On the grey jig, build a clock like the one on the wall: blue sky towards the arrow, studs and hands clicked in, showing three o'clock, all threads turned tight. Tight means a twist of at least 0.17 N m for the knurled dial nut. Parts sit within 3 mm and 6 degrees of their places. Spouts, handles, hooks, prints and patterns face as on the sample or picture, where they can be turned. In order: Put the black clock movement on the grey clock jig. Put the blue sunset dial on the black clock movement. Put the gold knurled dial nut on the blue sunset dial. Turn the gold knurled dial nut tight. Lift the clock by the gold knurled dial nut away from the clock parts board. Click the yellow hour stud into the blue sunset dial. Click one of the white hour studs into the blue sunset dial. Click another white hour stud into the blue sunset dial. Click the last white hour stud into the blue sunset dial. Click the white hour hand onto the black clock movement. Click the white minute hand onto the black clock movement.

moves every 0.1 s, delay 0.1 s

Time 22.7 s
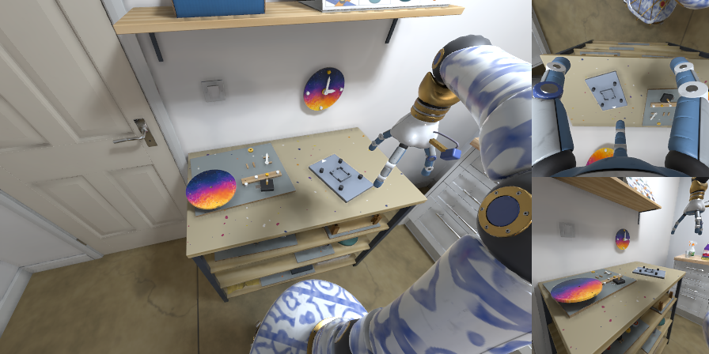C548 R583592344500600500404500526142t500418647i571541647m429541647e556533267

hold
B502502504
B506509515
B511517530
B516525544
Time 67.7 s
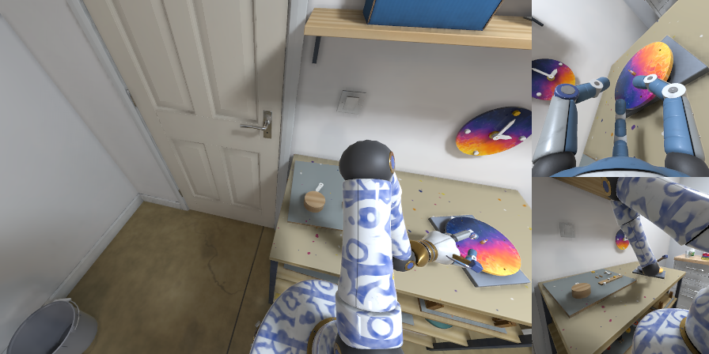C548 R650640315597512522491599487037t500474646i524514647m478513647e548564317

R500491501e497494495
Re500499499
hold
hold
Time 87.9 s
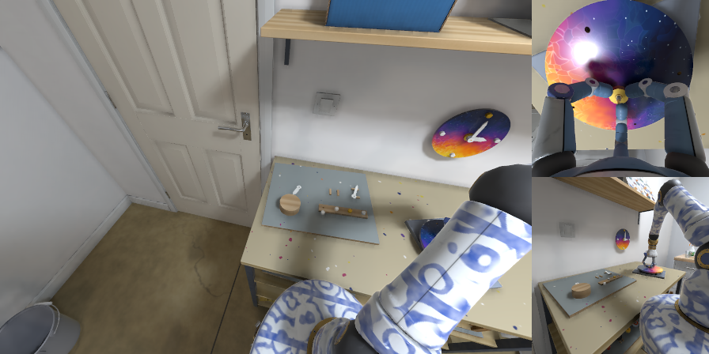C548 R655658318500600501583500555022t500480632i515507632m484512633e588557293

R500500499500551500500
R499499499500550500500
R499499499500550500500i489497493m510491492
R499499499500551500500
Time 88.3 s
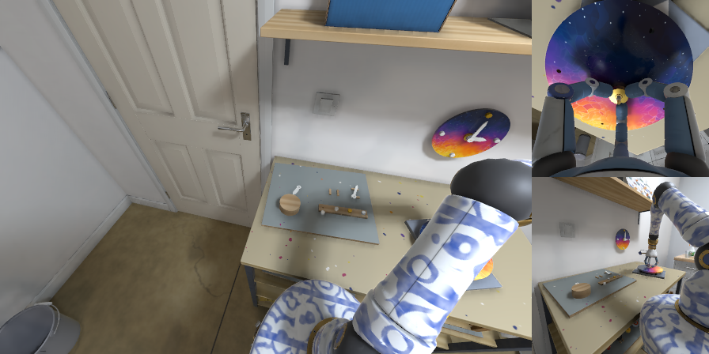C548 R655658318500600501598500481022t500480632i515507632m484512633e586559298

R499499500500551500500
R499500500500550500500
R499500500500550500500
R499500500500551500500
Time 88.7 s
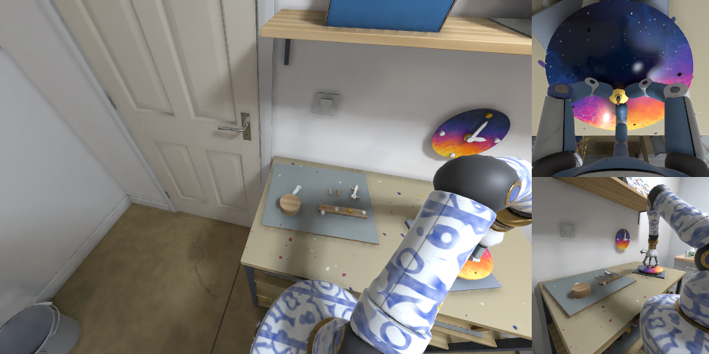C548 R656658318500600501556501417022t500480632i515507632m483512633e583562303

R499499500500550500500
R498499500500550500500i490497495m510491492
R499500500500550500500t500506497i491497495m509492493
R499500501500543500500t500503499i496499498m504496497
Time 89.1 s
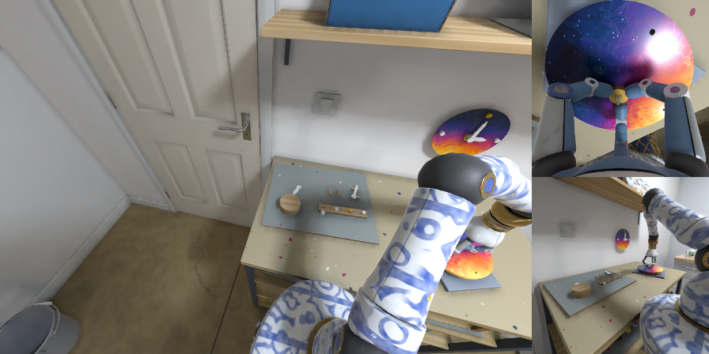C548 R656658318500600501482501402022t500480632i515508632m483512633e581566308

R499499501500532500500t500499500i500500499m500500501
R499500501501518500500i501500500m499500500
R500500501500507500500t500497500i501501500m498501500
Rt500497500i502501500m497501500
